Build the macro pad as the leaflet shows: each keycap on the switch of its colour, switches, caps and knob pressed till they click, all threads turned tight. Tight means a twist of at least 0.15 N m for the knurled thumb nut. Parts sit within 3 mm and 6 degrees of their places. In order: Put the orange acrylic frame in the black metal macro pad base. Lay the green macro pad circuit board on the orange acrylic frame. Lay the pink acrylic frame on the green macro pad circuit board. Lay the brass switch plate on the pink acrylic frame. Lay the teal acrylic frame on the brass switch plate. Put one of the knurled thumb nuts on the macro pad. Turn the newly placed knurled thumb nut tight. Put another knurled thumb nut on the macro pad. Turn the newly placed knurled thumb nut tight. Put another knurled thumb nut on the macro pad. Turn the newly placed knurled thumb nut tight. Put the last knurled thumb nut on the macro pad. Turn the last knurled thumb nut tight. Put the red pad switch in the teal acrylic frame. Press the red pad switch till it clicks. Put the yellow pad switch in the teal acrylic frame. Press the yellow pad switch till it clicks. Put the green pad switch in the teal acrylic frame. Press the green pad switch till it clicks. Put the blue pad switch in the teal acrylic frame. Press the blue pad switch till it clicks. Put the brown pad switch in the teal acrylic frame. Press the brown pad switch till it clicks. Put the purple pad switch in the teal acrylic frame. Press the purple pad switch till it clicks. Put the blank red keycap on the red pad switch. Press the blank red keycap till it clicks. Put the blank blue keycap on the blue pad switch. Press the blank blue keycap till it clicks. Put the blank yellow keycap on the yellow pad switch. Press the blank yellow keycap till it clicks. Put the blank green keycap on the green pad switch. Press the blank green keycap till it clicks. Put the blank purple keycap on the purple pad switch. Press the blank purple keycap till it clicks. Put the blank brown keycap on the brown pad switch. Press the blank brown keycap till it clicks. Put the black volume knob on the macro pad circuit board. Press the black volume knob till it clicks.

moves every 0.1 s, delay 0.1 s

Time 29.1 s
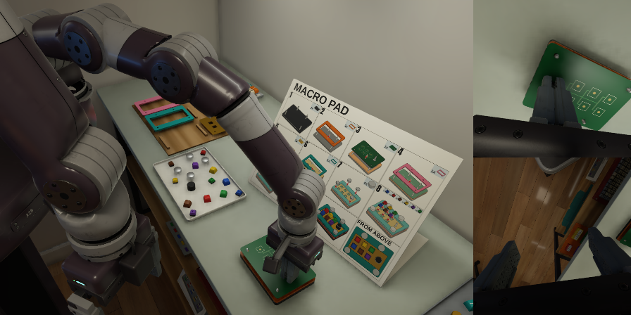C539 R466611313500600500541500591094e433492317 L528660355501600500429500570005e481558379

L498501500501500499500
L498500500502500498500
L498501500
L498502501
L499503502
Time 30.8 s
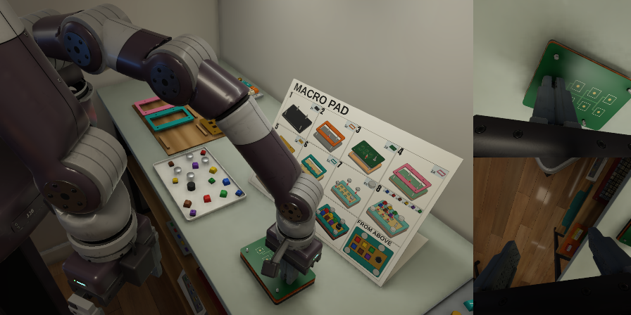C539 R466611313500600500541500591094e433492317 L528662355502600502429500570005e480558378

L498498501
hold
L498499501
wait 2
L499503501
L499506501
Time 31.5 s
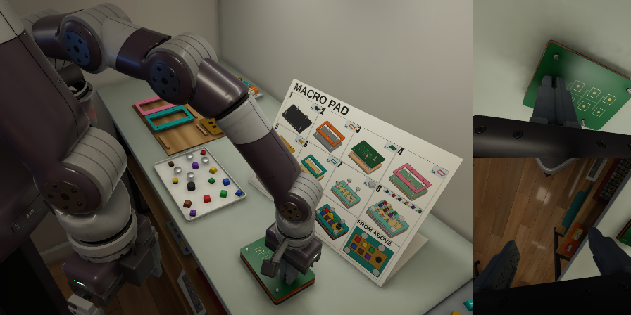C539 R466611313500600500541500591094e433492317 L528662355502600502429500570005e480558378

L499504501
hold
hold
L498500501500500500519
hold
hold
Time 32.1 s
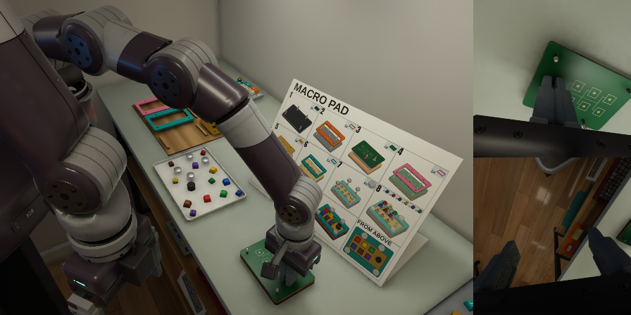C539 R466611313500600500541500591094e433492317 L528663355502600502429500570022e480559378

hold
L500499500
hold
Re500500500 Le497505501
Le496506502
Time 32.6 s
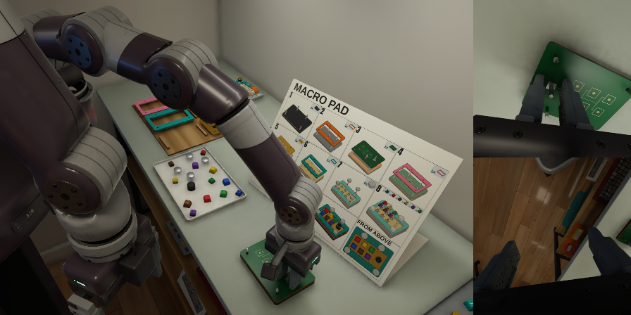C539 R466611313500600500541500591094e433492317 L528664355502600502429500570024e480561378

L499494501e496502502
L499481501e495490502
Re502499500 L496472506e496475504
L487475523500501500500
L478483541500502500500
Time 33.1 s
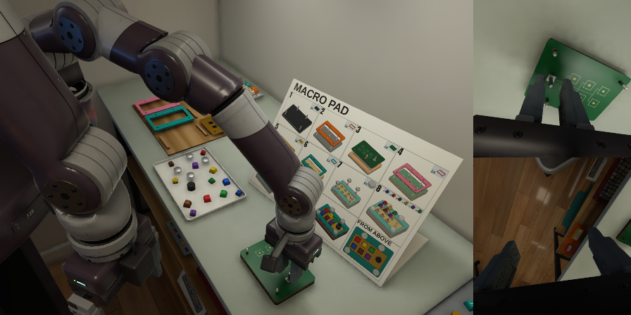C539 R466611313500600500541500591094e433492317 L527656357502600502429501570024e478551381

L473490551500502500500
L470496554500502501500
L469499555500502501500
L469500555501502501500
L469500555501502501500
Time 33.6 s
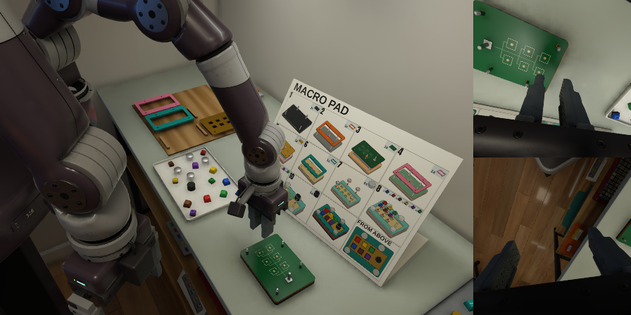C539 R466611313500600500541500591094e433492317 L512652384503600501432501573024e474535396

L469499555500502501500
L470499556500502501500
L470499555501502501500
L470500555501502501500
L470500554500502500500
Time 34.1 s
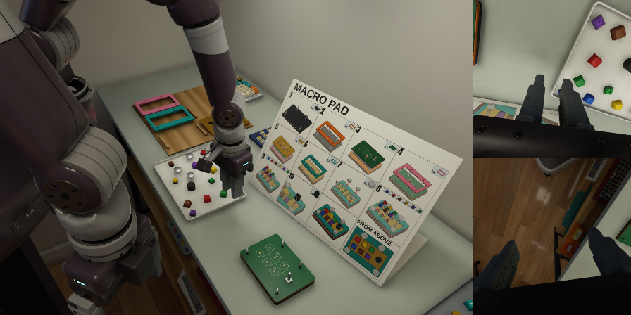C539 R466611313500600500541500591094e433492317 L496652414502600501435501576024e471529416

L469499554500502500500
L470499554501502501500
L470500555501502501500
L471499555500502501500e481500544
L471499554500502501500
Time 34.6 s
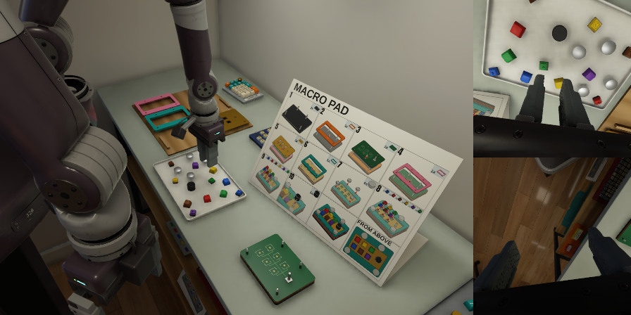C539 R466611313500600500541500591094e433493317 L480653443501600500438500578024e464527440

L471499554501502500500
L470499555501502500500
L470499555500502500500
L470499555
L469500555501502501500
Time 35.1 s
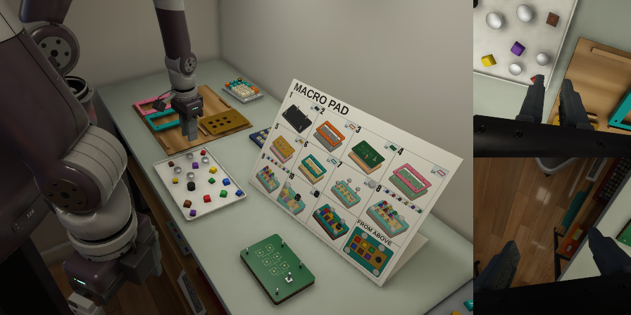C539 R466611313500600500541500591094e433493317 L464653473502600499441501580024e449528461

L470499555501502501500
L470499555501502501500
L470499555501502501500
L470500554501502501500
L470500554501502501500
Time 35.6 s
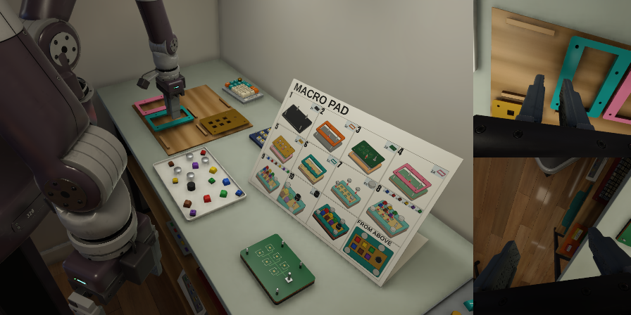C539 R466611313500600500541500591094e433493317 L448653502501600499444501583024e435533476

L470499555501502501500
L469499556501502500500
L470499555501502500500
L470499554501502501500
L474502548
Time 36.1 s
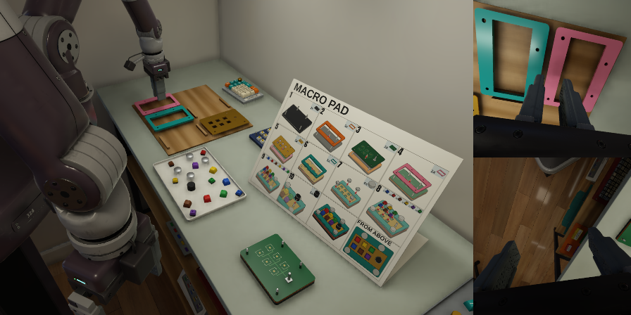C539 R466611313500600500541500591094e433493317 L432653532500600499447501585024e423545487

L482509532501501500500
L490513516501501500500
L496508506
L499502501
hold
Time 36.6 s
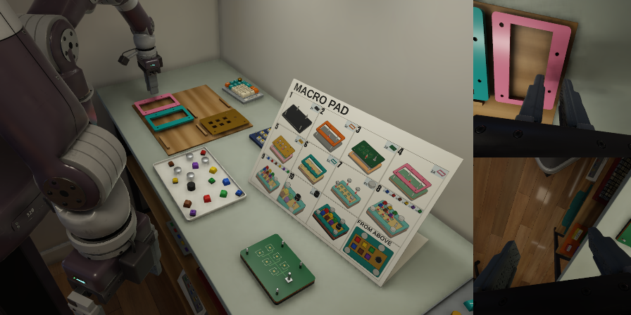C539 R466611313500600500541500591094e433493317 L425657544500600499448501586024e419554491

hold
hold
hold
L501499499
L501499498
hold
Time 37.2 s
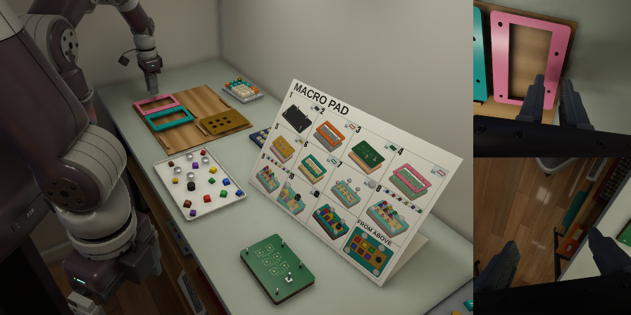C539 R466611313500600500541500591094e433493317 L425657544500600500448500586024e420554491

hold
L497502498500500500512
L494506498
L495508498
L498509498
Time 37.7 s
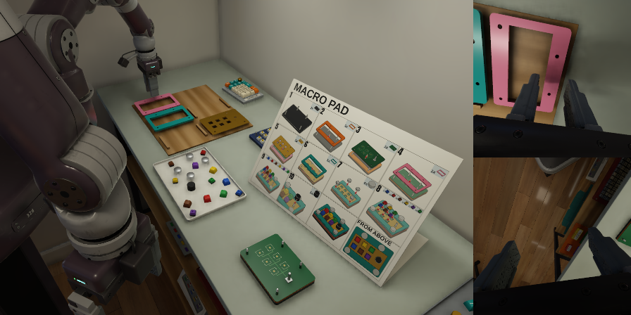C539 R466611313500600500541500591094e433493317 L424659543500600500448500586036e419556491

L500508499
L500508499
L500508499
L500506499
L500503499
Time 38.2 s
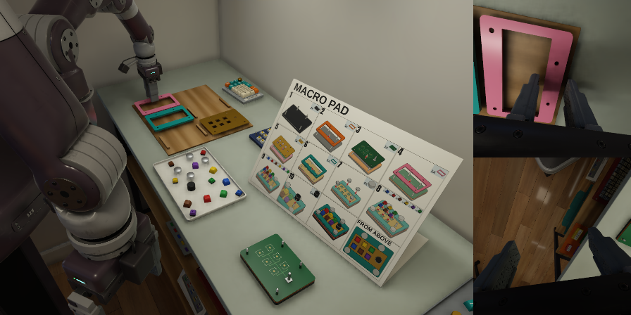C539 R466611313500600500541500591094e433493317 L424664543500600500448500586036e419561491

hold
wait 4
L499498499
hold
hold
L500499499
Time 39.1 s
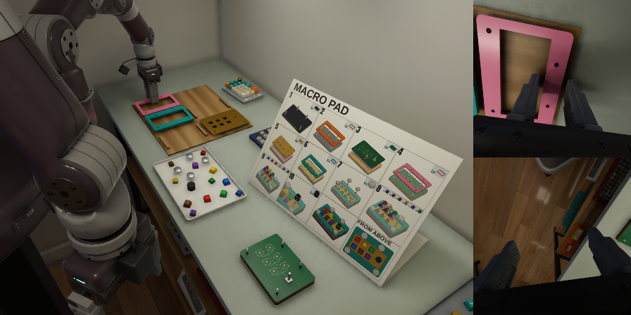C539 R466611313500600500541500591094e433493317 L424664543500600500448500586036e419560491

hold
L500499499500500500464
hold
hold
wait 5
L500491499
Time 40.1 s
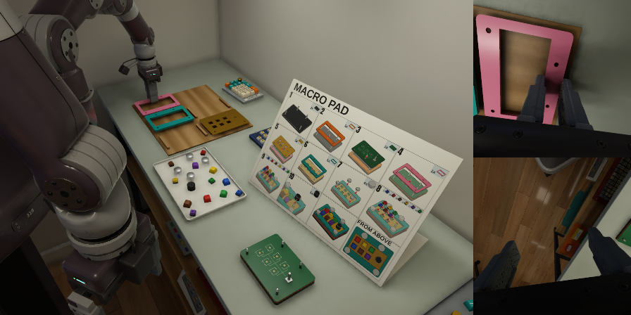C539 R466611313500600500541500591094e433493317 L424664543500600500448500586022e419561491

L500477499
L506470488500503500500
L516473471500509500500
L524482457499512500500
L529492449499513500500
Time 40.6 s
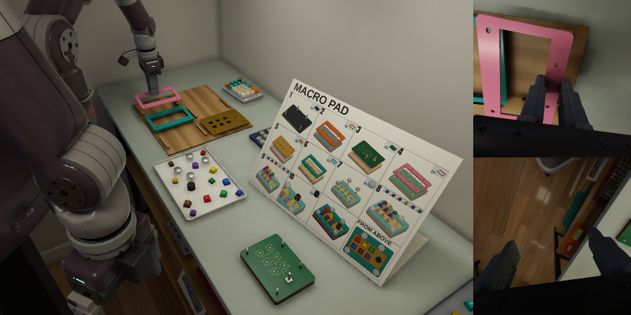C539 R466611313500600500541500591094e433493317 L430653533500600501458499591022e423543486

L531498446499514500500
L532499445499514500500
L532499445499514500500
L531500446499514499500
L531500446499513499500
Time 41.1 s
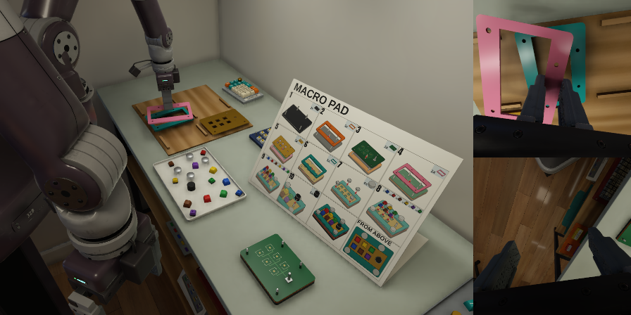C539 R466611313500600500541500591094e433493317 L448653504499600501482499598022e436533475

L531499445499514500500
L531499445499514500500
L531500445499514499500
L531500446499513499500
L531499446499513500500
